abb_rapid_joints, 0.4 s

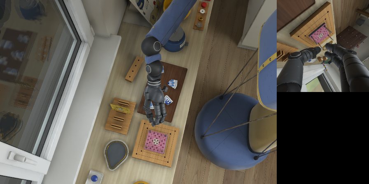R joints 41 26 -71 103 -51 -13 3, 557 209 147, -9 74 -67, -70 43 57, 12, tips 0 -18 176, 15 16 178, -15 16 178. Torso joints 914. Camera 506 577 1625, 9 -32 -94, -99 -15 -5
MoveAbsJ [40.7,25.6,-70.7,103.4,-51.4,-13.3,2.5], vmax, fine, tool0;
g_MoveTo 12.1;
Set_thumb [0.0,-18.1,176.2];
Set_index [15.2,16.5,178.1];
Set_middle [-15.2,16.5,178.4];
Set_torso [914.2];

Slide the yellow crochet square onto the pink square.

MoveAbsJ [51.3,23.2,-75.7,98.7,-58.8,-7.9,-18.8], vmax, fine, tool0;
g_MoveTo 12.0;
Set_thumb [0.0,-18.7,176.2];
Set_index [15.2,16.6,178.0];
Set_middle [-15.2,16.6,178.3];
